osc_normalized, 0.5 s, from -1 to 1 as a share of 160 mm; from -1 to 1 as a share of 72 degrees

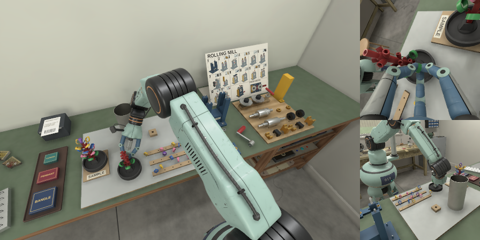R 501 124 75, -37 59 -72, 74 -28 -61, 0, tips 0 -9 146, 5 4 146, -6 4 145. Base. Camera 37 164 735, 56 -40 -73, -58 -82 0

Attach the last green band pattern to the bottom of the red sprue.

[-0.011, 0.001, -0.058, 0.010, -0.012, -0.001, 1.00, 0.000, 0.000, 0.000, 0.000, 0.000, 0.000, 0.000, 0.000, 0.000, 0.000, 0.000, 0.000]
